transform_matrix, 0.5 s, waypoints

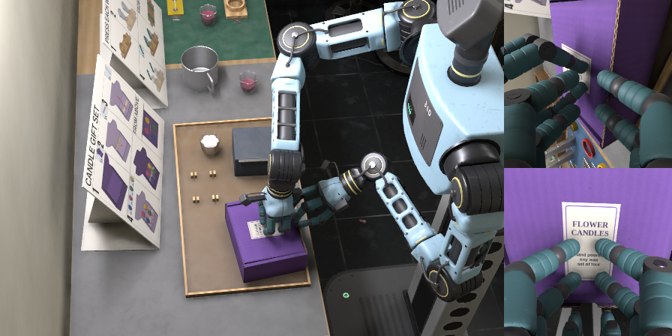R 429 22 93, 8 1 -100, 12 -99 0, 12, tips 18 -15 131, 19 14 131, -19 14 131, -19 -15 131. L 365 11 107, 83 12 -55, -54 -8 -84, 15, tips 19 16 132, 19 -16 131, -19 -15 131, -19 15 131. Base. Camera 658 1068 1663, -10 -61 -79, -99 13 2
right matrix: 0.989 0.119 0.084 0.429 0.119 -0.993 0.012 0.022 0.085 -0.002 -0.996 0.093; gripper: 0.012; thumb: 0.018 -0.015 0.131; index: 0.019 0.014 0.131; middle: -0.019 0.014 0.131; ring: -0.019 -0.015 0.131
left matrix: 0.148 -0.541 0.828 0.365 -0.989 -0.079 0.125 0.011 -0.002 -0.837 -0.546 0.107; gripper: 0.015; thumb: 0.019 0.016 0.132; index: 0.019 -0.016 0.131; middle: -0.019 -0.015 0.131; ring: -0.019 0.015 0.131
base: 0.000 0.000 0.000

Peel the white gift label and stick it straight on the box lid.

right matrix: 0.989 0.119 0.083 0.430 0.118 -0.993 0.010 0.021 0.084 0.000 -0.996 0.104; gripper: 0.019; thumb: 0.018 -0.022 0.131; index: 0.019 0.022 0.131; middle: -0.019 0.023 0.132; ring: -0.019 -0.025 0.132
left matrix: 0.130 -0.543 0.830 0.363 -0.991 -0.070 0.110 0.024 -0.002 -0.837 -0.547 0.114; gripper: 0.019; thumb: 0.019 0.022 0.131; index: 0.019 -0.023 0.131; middle: -0.019 -0.022 0.131; ring: -0.019 0.022 0.131
